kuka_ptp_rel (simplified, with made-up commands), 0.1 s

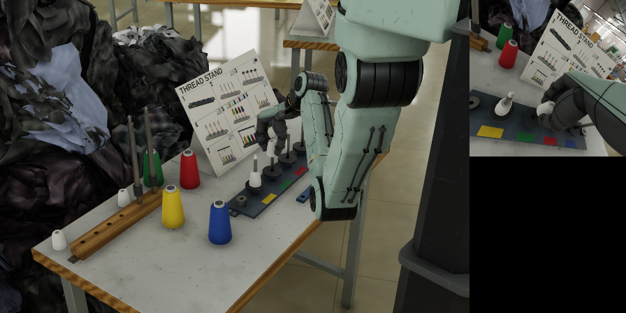R joints 42 20 99 20 -87 -30, 568 -329 885, 0 -1 -100, 99 -14 0, 23, tips 20 33 149, 31 75 150, 8 77 149, -13 51 67. Torso joints 638. Camera -336 761 1695, 60 -62 -51, -72 -69 -1

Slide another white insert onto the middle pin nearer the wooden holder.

PTP_REL {A1 0.03, A2 -0.66, A3 -1.61, A4 0.12, A5 2.13, A6 -0.80}
GRIP(8.5)
